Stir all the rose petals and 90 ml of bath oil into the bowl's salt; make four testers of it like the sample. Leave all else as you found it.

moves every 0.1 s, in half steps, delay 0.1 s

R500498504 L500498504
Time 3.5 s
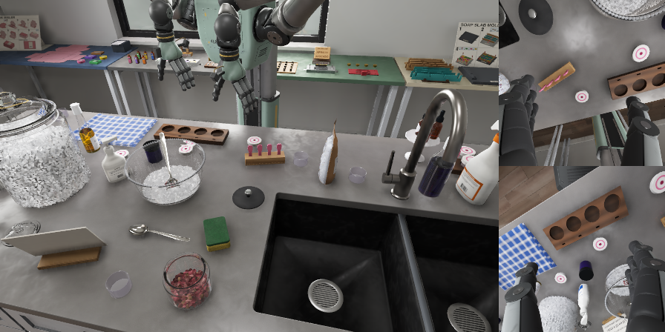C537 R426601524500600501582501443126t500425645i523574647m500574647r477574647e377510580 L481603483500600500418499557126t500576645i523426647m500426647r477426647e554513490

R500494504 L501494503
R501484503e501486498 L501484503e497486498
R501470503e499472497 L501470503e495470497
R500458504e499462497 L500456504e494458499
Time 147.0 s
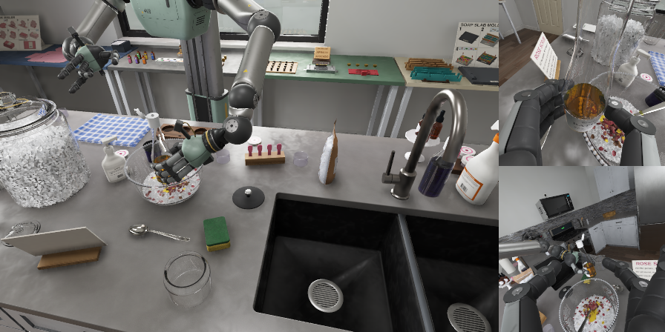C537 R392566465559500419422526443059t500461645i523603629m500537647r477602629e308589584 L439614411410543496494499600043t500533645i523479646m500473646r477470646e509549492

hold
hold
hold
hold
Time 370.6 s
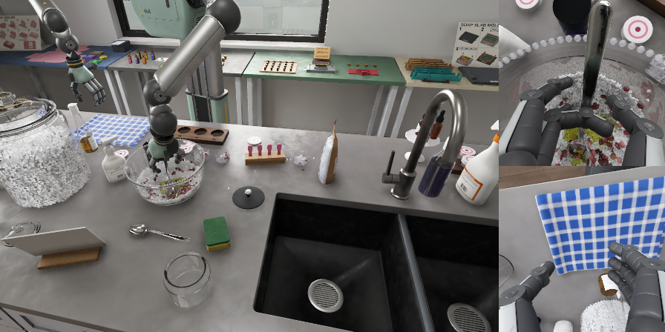C537 R324629549500600500597500474078t500450645i523546647m500546647r477547647e278526599 L422646456472589536591512540007t500546645i523478650m500521597r477478651e480537480

L501504505
L502496504m500497508
L506482497m500499507
L509464489m500503503
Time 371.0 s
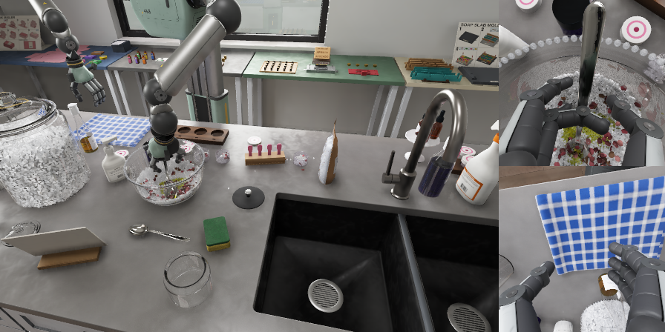C537 R323629549500600500597500474078t500450645i523546647m500546647r477547647e278526599 L422644455472589536591512540009t500546645i523478650m500519603r477478651e481536480

L513446486m500504497r500500499
L512434488i500498498m500503494r500498498
L510422492i500497498r500496498
L507412492i500497498m500500497r500497498
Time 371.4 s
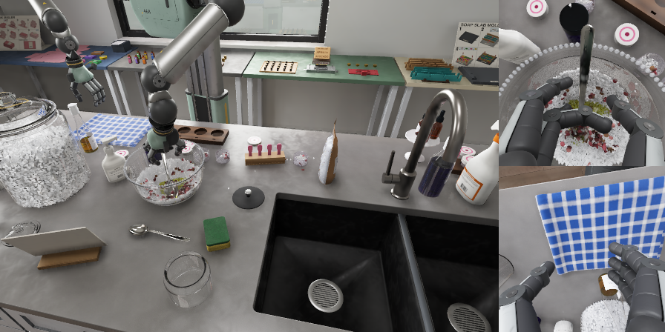C537 R323629550500600500597500474078t500450645i523546647m500546647r477547647e278526599 L425631452472589536591512540006t500546645i523477649m500522599r477477649e485529481

L507412495i500498498r500499497e504450505
L506416497m500500499
L503436499
L502462501
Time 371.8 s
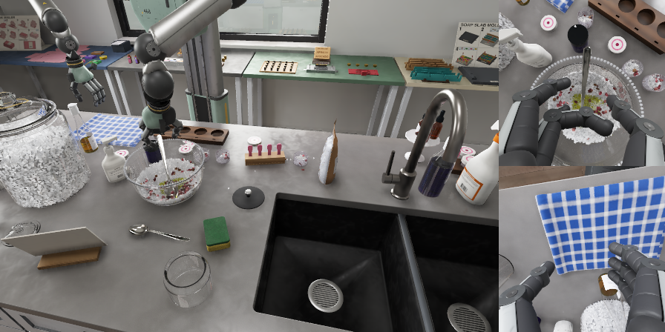C537 R323629550500600500597500474078t500450645i523546647m500546647r477547647e278526599 L426613451472589536591513540006t500546645i523476647m500522598r477476647e488519483

L502482501
hold
L501498503
hold
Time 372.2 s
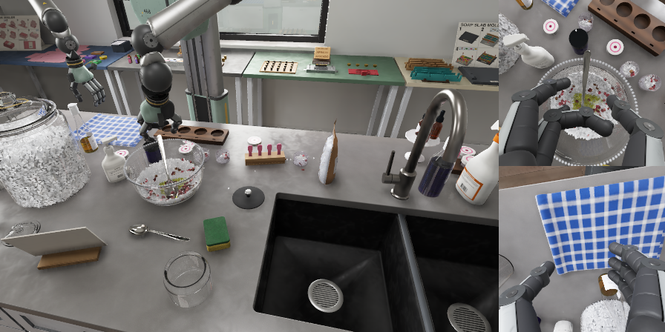C537 R323629549500600500597500474078t500450645i523546647m500546647r477547647e278526599 L426611451472589536591512540006t500546645i523475647m500522598r477476646e487518483

hold
hold
hold
L501500505
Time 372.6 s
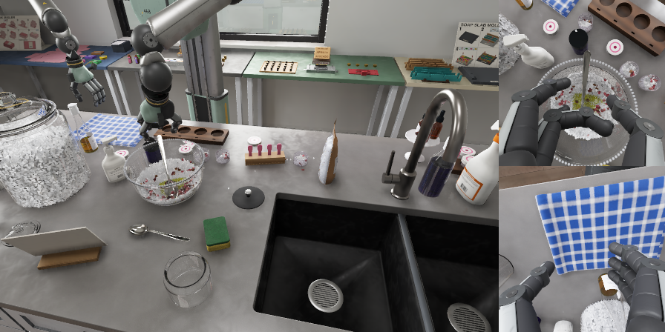C537 R323629550500600500597500474078t500450645i523546647m500546647r477547647e278526599 L426611451472589536591512540006t500546645i523475647m500522598r477476646e487518483

hold
hold
hold
hold
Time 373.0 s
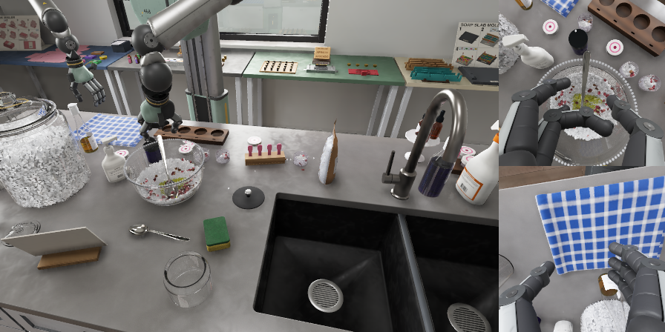C537 R323629549500600500597500474078t500450645i523546647m500546647r477547647e278526599 L426611451472589536591512540006t500546645i523475647m500522598r477476646e488518483

hold
hold
hold
hold
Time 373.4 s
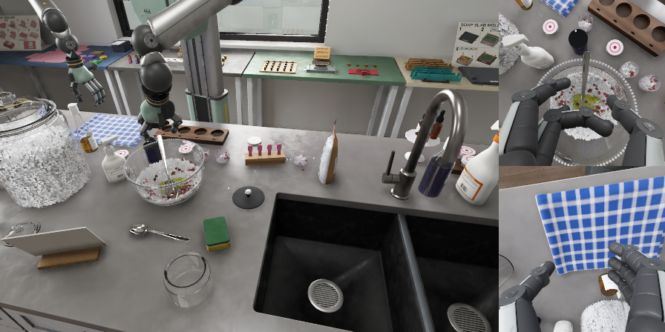C537 R323629549500600500597500474078t500450645i523546647m500546647r477547647e278526599 L426611451472589536591512540006t500546645i523475647m500522598r477476646e488518483

hold
hold
L503478515497502498500t500490500i500490500m500494515r500490500
L504462533491502495500t500494500i500487500m500442549r500486500
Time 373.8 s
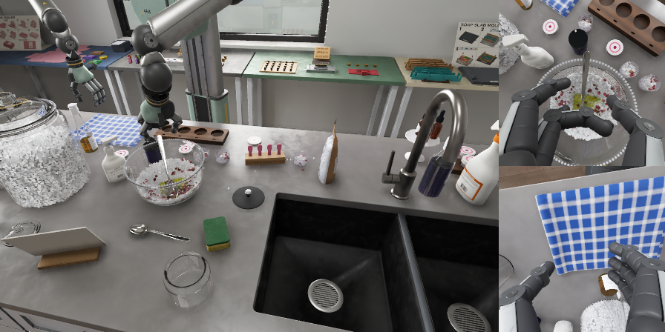C537 R323629549500600500597500474078t500450645i523546647m500546647r477547647e278526599 L426610452473589536591512539005t500544645i523474647m500521601r477474647e489517483

L508468562484504491500t500499500i500485500m500441546r500485500
L513486589479506485500t500506500i500486500m500445528r500486500e552484521
L514494599477508484500t500510500i500487500m500467505r500487500e542484520
L511498599478508487500t500511500i500488500m500478501r500488500e532488516
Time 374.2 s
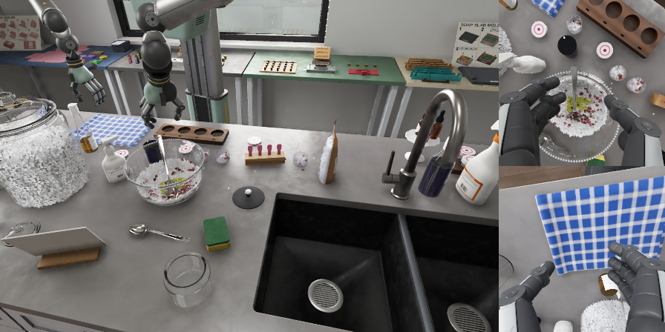C537 R324629550500600500597500474078t500450645i523546647m500546647r477547647e278526599 L428606468483596523594508534066t500545645i523456647m500462647r477456647e501513488

L510510594481506489500t500512500i500489500m500483500r500489500e517492510
L509524584484506488500e498502499
L507544571487506490500e487514490
L505564559488504493500e477522484
